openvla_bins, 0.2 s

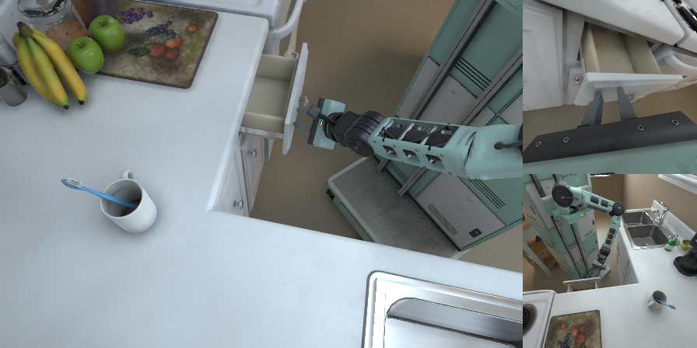R 102 -146 906, -54 -28 79, 23 -96 -18, 26. Camera 861, -1 -44 -90

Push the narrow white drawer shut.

94 122 132 128 128 128 60
